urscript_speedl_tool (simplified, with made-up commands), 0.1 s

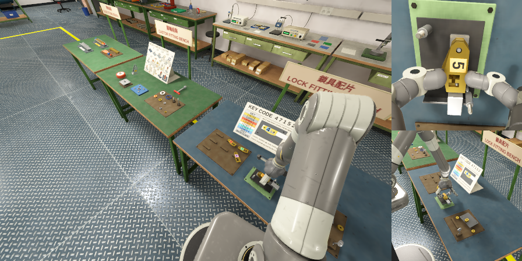R 423 845 337, -2 100 -1, 69 2 72, 22, tips 0 -25 159, 30 94 177, 0 20 160, -30 103 174. Base. Camera 902, 0 77 64, 100 0 0

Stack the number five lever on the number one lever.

speedl(in_tool([0.000, -0.001, 0.026, 0.00, 0.00, 0.00]), a=5)
rq_move(243)
set_thumb([0.000, 0.000, 0.000])
set_index([0.000, 0.000, 0.000])
set_middle([0.000, 0.000, 0.000])
set_ring([0.000, 0.000, 0.000])
set_base([0.000, 0.000, 0.00])
